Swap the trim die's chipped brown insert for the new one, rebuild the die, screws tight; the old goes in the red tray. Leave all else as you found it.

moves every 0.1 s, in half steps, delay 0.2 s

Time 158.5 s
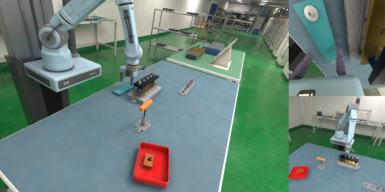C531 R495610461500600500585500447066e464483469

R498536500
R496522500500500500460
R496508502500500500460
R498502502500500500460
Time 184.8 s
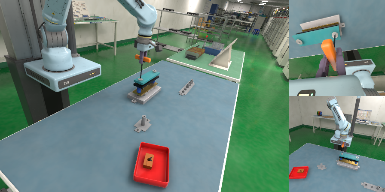C531 R506565438500600501449501414017e437474423

R497504506500608498500
R497504506500610498500
R499504506500610498500
R499502506500610500500
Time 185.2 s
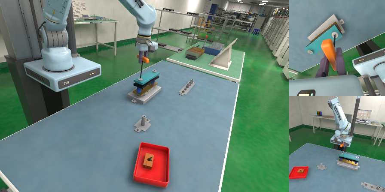C531 R506565439500600501413501451017e437471428

R501502506500612500500
R503502506498612500500
R505502506498608500500
R504502504498612500500
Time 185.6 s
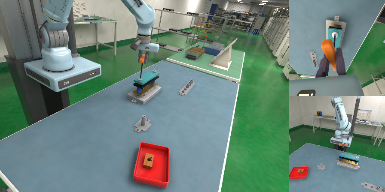C531 R505565440501600501405501530017e438468436

R506502501500614500500
R506502501498616500500
R506502499498614502500
R506502497498614502500
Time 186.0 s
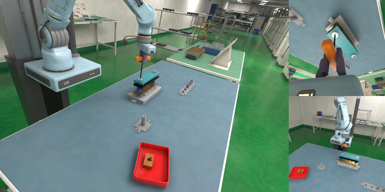C531 R506565442501600500457500590017e439467443

R506502495500612502500
R506502495498612502500e512504521
R503502494498614502500
R503502492500616502500
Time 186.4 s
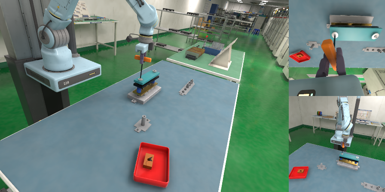C531 R508565442500600500540500592017e442467450

R501502492500618502500
R499502492498620502500
R497502492498620502500
R497502490500618502500
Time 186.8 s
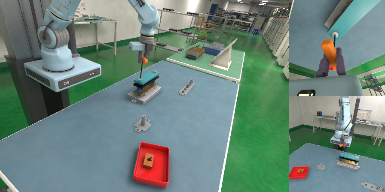C531 R509565440500600501596500529017e444467454

R495502491502618502500
R493502493500620500500
R491502495500616500500
R494494497500580502500
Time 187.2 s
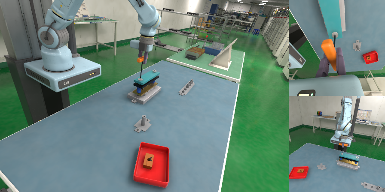C531 R509565439500600501582501443017e446468461

R498486498500530502500
R500484502498466502500
R502490504498412500500
R507500505500386502500
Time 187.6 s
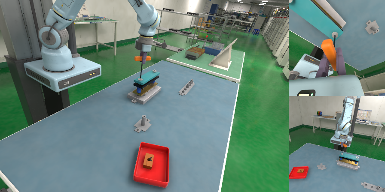C531 R508564438500600501538501408017e446468465

R505502506500382502500
R503500508500382502500
R501500508500382502500
R499500508500384500500
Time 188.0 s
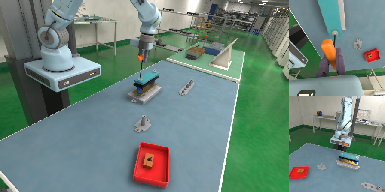C531 R509563439499600500591501459017e445467460

R497500508500380500500
R497500506500382500500
R496500504500384500500
R494500503498386500500
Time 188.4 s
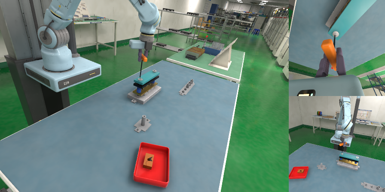C531 R509563441499600500589501545017e443467455

R492498503498388500500
R492500503500388500500
R492500499500388502500
R494500497500390500500
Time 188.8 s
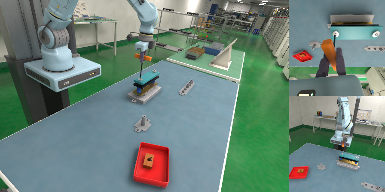C531 R508563442500600499524501597017e441466449

R494500497500392500500
R494500497500392500500
R495500494500390500500e492506463
R497500494500392500500
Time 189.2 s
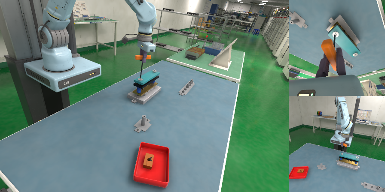C531 R506563441501600499444501583017e438467443

R497500492500392500500
R499500494500392500500
R501500494500390500500
R503502494500392500500
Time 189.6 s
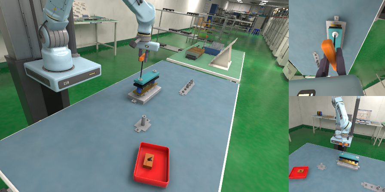C531 R505563440501600500401501517017e437468436

R503500494498392500500
R503500494498392500500
R504500496500416500500
R504502498502460500500
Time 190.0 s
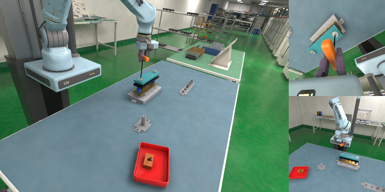C531 R506563439501600500420501439017e436471428

R502506502
R500512500
R500512500
R500510500
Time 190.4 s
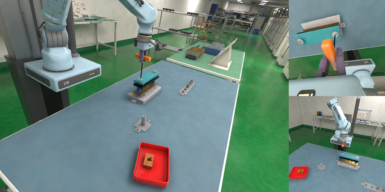C531 R506564438501600501449502414017e436473424

R500510500498500502500
hold
hold
R500510500500520500500
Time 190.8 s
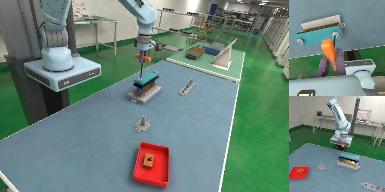C531 R506564438501600501449501414017e437473424

R500510502500540500500
R498510504500550500500
R498510504500556500500
R498510502500558500500
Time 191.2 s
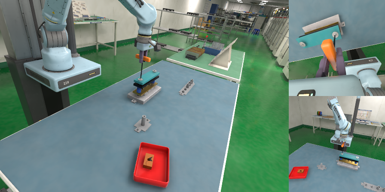C531 R506564438501600501438501422017e437472426

R498510504500560500500
R498510504500562500500
R498510504500562500500
R500510504502560500500
